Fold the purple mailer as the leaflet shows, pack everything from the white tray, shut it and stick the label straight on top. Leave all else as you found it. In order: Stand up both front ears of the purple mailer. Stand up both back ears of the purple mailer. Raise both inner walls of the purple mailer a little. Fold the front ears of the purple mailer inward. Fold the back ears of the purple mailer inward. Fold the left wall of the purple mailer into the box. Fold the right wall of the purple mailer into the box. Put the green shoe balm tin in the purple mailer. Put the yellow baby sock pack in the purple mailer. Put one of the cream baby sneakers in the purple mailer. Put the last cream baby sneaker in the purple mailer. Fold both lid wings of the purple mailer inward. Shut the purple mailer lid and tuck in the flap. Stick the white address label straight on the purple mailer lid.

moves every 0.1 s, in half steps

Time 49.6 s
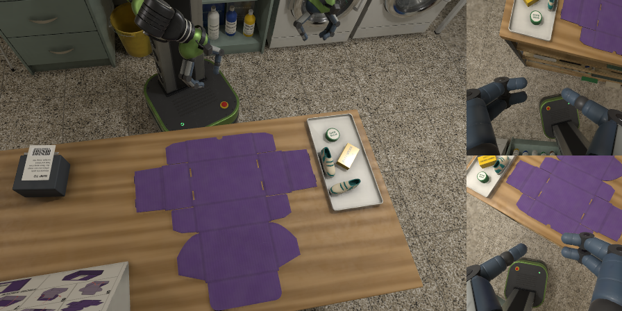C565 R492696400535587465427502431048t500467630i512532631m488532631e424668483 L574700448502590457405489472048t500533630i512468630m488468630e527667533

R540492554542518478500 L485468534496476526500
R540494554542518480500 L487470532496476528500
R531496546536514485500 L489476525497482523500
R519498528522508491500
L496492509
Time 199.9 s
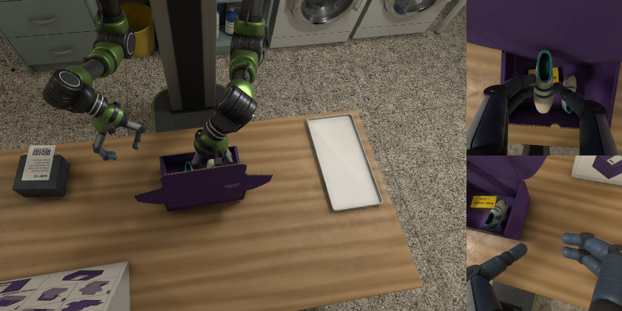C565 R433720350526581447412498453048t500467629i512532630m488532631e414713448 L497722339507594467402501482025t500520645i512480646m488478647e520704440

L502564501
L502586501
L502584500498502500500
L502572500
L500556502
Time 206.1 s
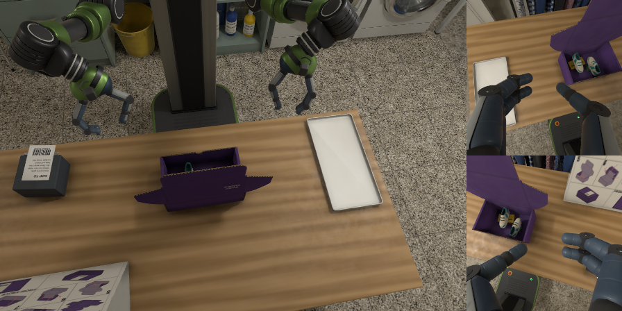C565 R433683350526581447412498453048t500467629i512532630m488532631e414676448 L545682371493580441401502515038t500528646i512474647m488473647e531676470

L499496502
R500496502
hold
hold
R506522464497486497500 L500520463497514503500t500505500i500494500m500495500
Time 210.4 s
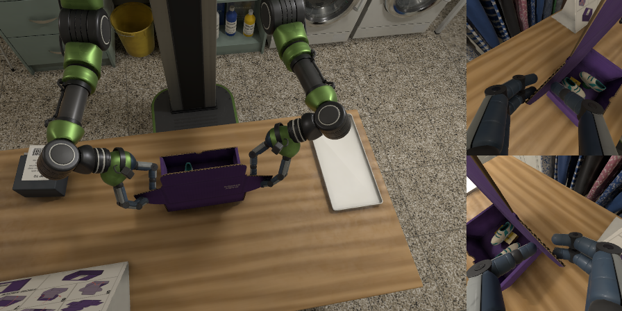C565 R457708315560570461446499416019t500482629i512518630m488518631e415660408 L528705329456570443421501561020t500518646i512482647m488482647e540662433

Rt500505500i500495500m500495500 Lt500495500i500505500m500505500
Rt500505500i500495500m500495500 Lt500495500i500505500m500506500
Rt500500501i500495500m500499500 Lt500499500i500505500m500501500
Rt500499500i500495500m500500499 Lt500501500i500505500
Ri500495500 Li500506500m500500499
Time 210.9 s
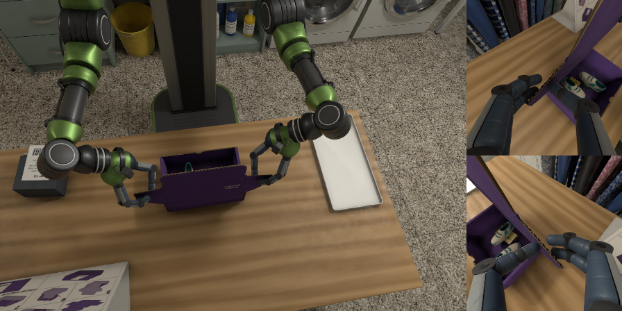C565 R457708315560570461446499416011t500485630i512512630m488515631e415660408 L528705329456570443421501562011t500515646i512488647m488485648e540662433

Ri500495500 Li500506500
Ri500495500 Li500506500
Rt500502499i500500499m500499500 Lt500494498i500502498m500505498
Rt500506497i500499498m500496498 Lt500490496i500504497m500508497
Rt500509495i500497497m500494497 Lt500486494i500506496m500511496
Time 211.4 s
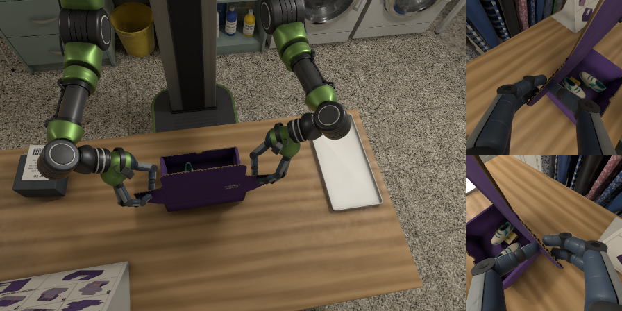C565 R457708315560570461446499416008t500486629i512507630m488515631e415660408 L528705329456570443421501562006t500513645i512496645m488486646e540662433

Ri500496498m500493497 Lt500489495m500511496
Rm500493497 Li500506497m500511496
Rt500505498i500496499
R499496504 L499498504t500492497
R498496509500504500500 L498498509500496500500
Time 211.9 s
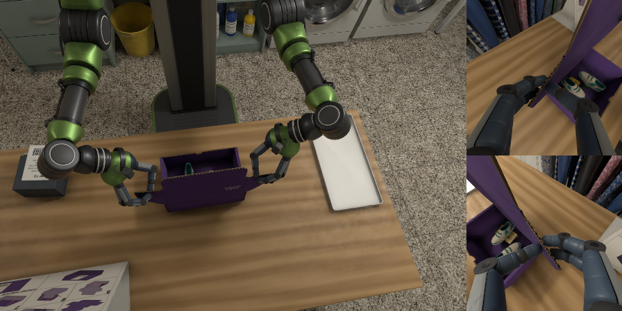C565 R457708315560570461446499416003t500489628i512504629m488513630e415660408 L528705329456570443421501562002t500511644i512497644m488488646e540662433

R499498515500506500500t500506498i500496498m500494498 L497498513500494500500
R500498516500508500500 L495498515500492500500
R500498516500508500500 L494498518500492500500
R500498516500510500500t500506497i500495497m500493496 L494498518500492500500
R502498516500510500500 L492498516500490500500
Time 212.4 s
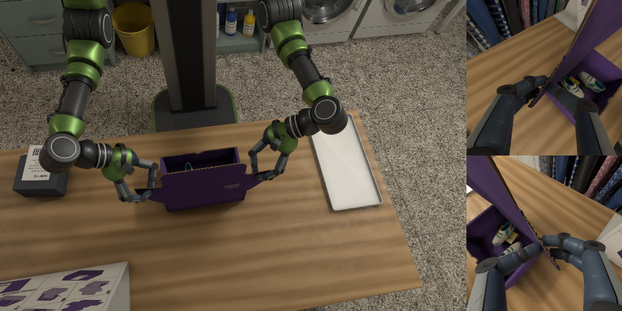C565 R457708317558570459443499418002t500490628i512504629m488513631e415662413 L527705331459570442419501558001t500511644i512497644m488488646e539665437

R504498518500512502500 L490498517502488500500
R507500519503514503500 L487498515504486499500
R509498520503514503500 L485498516506486499500
R509498520503516503500 L483496516505486497500
R511498520503516503500 L483496516505486497500
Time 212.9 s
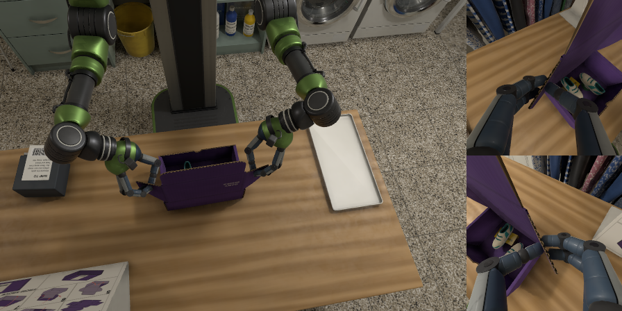C565 R457708320553572455436499424000t500491627i512504629m488511629e416666419 L526705334465572440414500551000t500509643i512496645m488488646e536668442

R513498520505520505500 L479498515505480497500t500494498i500508497m500511496
R517498521508530506500t500503499i500493497m500496499 L475498514507470496500
R522500522510540508500 L468498514510460498500
R522500522510546508500 L468498512510454498500t500495498i500510495m500509496
R523500519510548506500 L469498509510452498500
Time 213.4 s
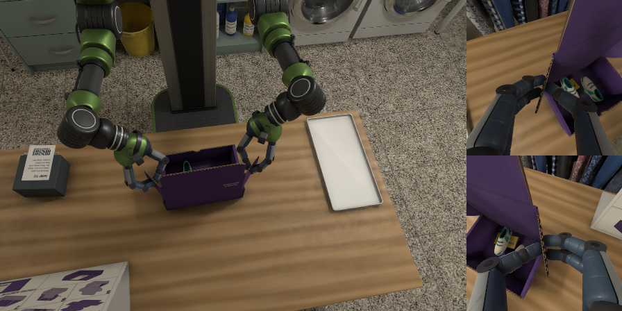C565 R459707324539576449421500439000t500491628i512506629m488508629e418670428 L522705337480576439405500531000t500508644i512495645m488491645e532671450

R520502516507548504500 L473498506510450500500i500511494m500505498
R519502512507550503500i500491495m500500501 L474498504508450500500
R519502510507550503500 L474500504506450501500
R521502511504550501500 L474500504504450501500
R521502511502550500500i500491495 L474500504502450501500
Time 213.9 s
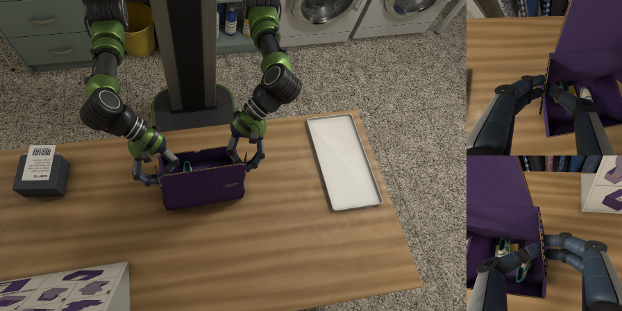C565 R462707325519580442405500470000t500491628i512506629m488508629e421673437 L518705337502580440400500497000t500509644i512494645m488492645e527673457

R520506516498546499500m500498498 L475504508496452501500
R515510519491542496500 L477510514490458500500
R511516528480532494500 L479516523477468499500t500495498i500513494
R507524537467520491500 L484526535467482498500
R502530545457508492500 L486534544458492496500
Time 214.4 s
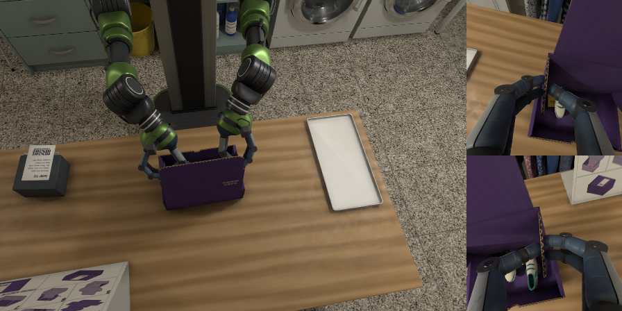C565 R464709329505574433400502496000t500491628i512507629m488508628e420675448 L514706340518574435404498471000t500509644i512494644m488492645e525675467

R498536546453500493500i500491495 L489540548454498495500i500512495m500502499
R496542544451496493500 L493546547451502491500i500510496
R496546542452494495500 L494552545451506491500
R493550539452492497500 L499556541454510488500i500512495
R491552533453490501500 L504558536458512485500
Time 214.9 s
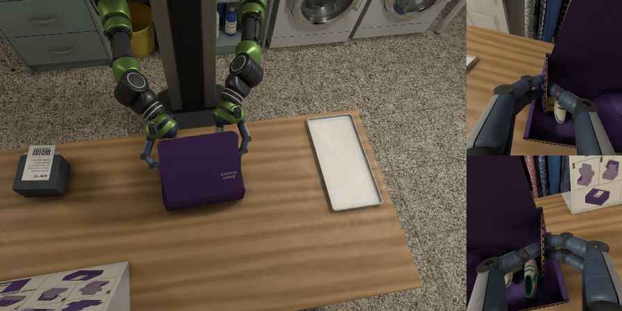C565 R463714336509551414400507493000t500491628i512508629m488507628e415676465 L512712348520550416404493473000t500509644i512493645m488493644e526676486

R488550527454488505500i500489494 L505558532459512483500
R489550523456486506500i500488493m500500501 L505558530460512481500i500514494m500501500
R489546521459488508500 L506556525462510480500i500515494
R493532514470492505500 L506540517474506486500
Ri500489494m500499499 L504522509486504491500i500514494
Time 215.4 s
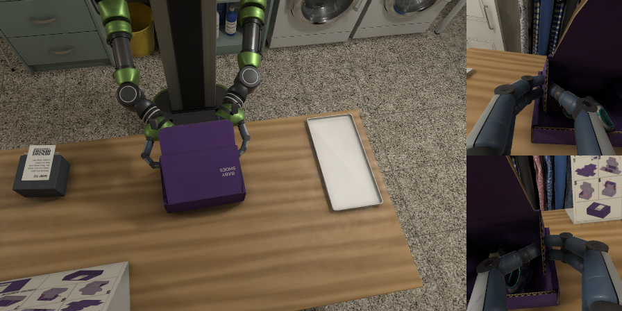C565 R461724341516522404401501483000t500491629i512507629m488508629e415676468 L513722354516522404401499483000t500510644i512494644m488493645e526676489

R501504504492498502500
hold
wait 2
Rt500503499i500492496 Lt500496498i500510496
Rt500501500i500498499 Lt500499500i500503499m500501500
Rt500499500i500501500m500501500 Lt500501500i500499500m500499500
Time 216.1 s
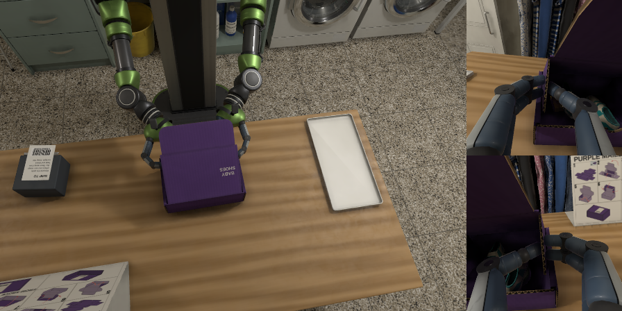C565 R461724341517519403401500483000t500490629i512507629m488508629e415676468 L513723354516519403401500484000t500510645i512494645m488493645e526676489

R502500501t500498500i500502500m500503500 Lt500502500i500498500m500497500
Rt500496500i500503500m500504500 Lt500503500i500497500m500496500
Rt500495500i500505500m500505500 Lt500505500i500495500m500495500
Rt500492500i500510500m500509501 Lt500514501i500483501m500486501
Ri500511500m500509501 Lt500521501i500474501m500478502
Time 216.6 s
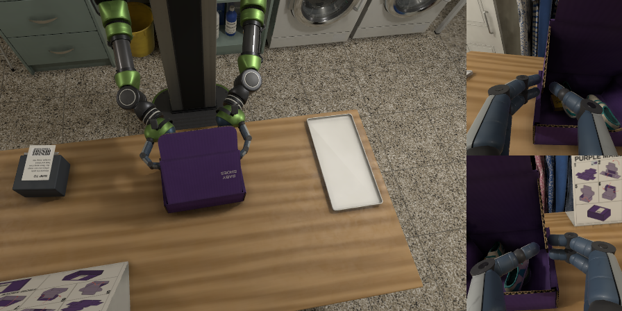C565 R461725341517519403402500483011t500485629i512513629m488513629e415676467 L513724354516519403401500484013t500516645i512487645m488486645e526676489

Rt500495500i500507501m500506501 Lt500527500i500471501m500472501
Ri500502501m500502501 Lt500529500i500471501m500470501
Lt500529500i500472500m500470500
Lt500528500i500475500m500474500
Lt500526499i500478500m500477500
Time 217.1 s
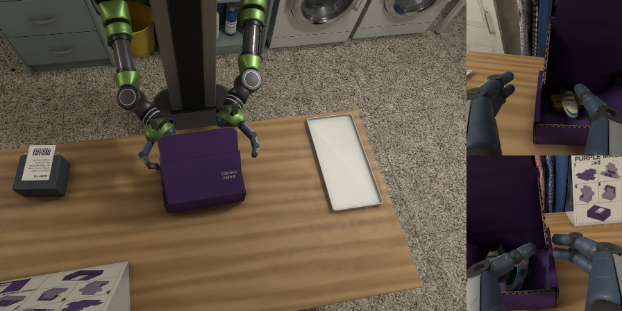C565 R461724341517519403402500483022t500480629i512519630m488519630e415676468 L513724354516519403401500484104t500562646i512441647m488441647e526676489

Lt500517499
Li500488499m500488499
hold
hold
Li500499500
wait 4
R498496509 L500496508
